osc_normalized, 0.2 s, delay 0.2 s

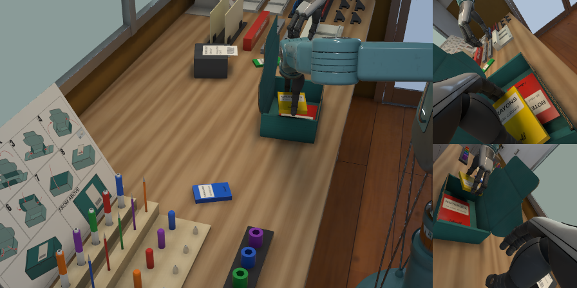R 500 -340 157, 9 11 -99, 57 81 14, 47, tips 15 16 124, 21 78 125, 4 78 126. L 471 -27 105, 0 -3 -100, -25 97 -3, 96, tips 15 13 123, 21 -101 126, 4 -100 125. Base. Camera 274 1372 879, 24 -80 -55, -96 -29 1

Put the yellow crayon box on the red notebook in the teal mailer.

[0.000, 0.000, 0.000, 0.000, 0.000, 0.000, 0.02, 0.000, 0.000, 0.000, 0.000, 0.000, 0.000, 0.000, 0.000, 0.000, 0.009, -0.160, 0.003, -0.011, 0.004, -0.118, -0.74, 0.000, 0.000, 0.000, 0.000, 0.000, 0.000, 0.000, 0.000, 0.000, 0.000, 0.000, 0.000]
